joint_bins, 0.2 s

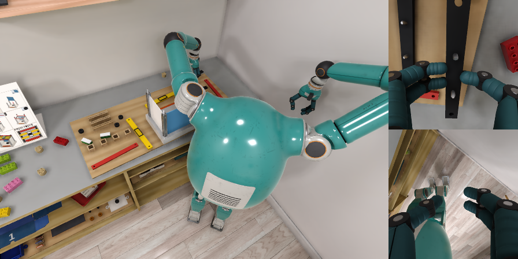R joints -20 140 36 129 128 -62 145, 299 -242 255, 0 1 -100, -6 -100 -1, 31, tips 0 -25 145, 12 23 147, -12 23 147. L joints 97 57 -121 63 -56 58 67, 555 378 63, 0 0 -100, 57 82 0, 16, tips 0 18 129, 12 -16 130, -12 -16 130. Torso joints 487. Base. Camera -566 79 1001, 60 13 -79, 31 -95 8

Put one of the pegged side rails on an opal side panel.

128 128 128 128 128 128 128 62 128 128 128 128 128 128 128 128 128 128 128 128 128 128 128 128 3 128 128 128 128 128 128 128 128 128 128 128 128 128
